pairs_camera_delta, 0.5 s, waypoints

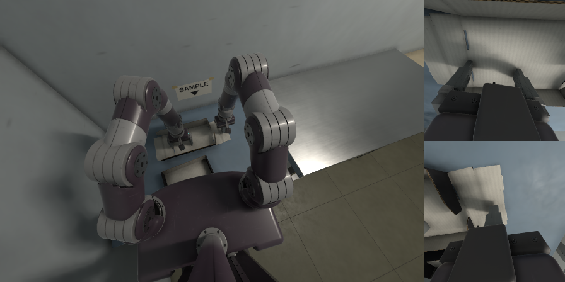R 66 -62 873, 1 46 89, 95 -28 14, 0. L -165 17 845, 0 46 89, 99 -15 8, 94. Base. Camera 771, 0 -46 -89

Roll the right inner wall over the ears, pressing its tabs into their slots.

R: position x=+35 y=-18 z=+27 rotation rx=+0.3 ry=+1.3 rz=-0.7 grip=+1 | L: position x=-1 y=+5 z=+9 rotation rx=-0.4 ry=-0.7 rz=+0.7 grip=+1 | base forward=+0 left=+0 turn_left=+0.0
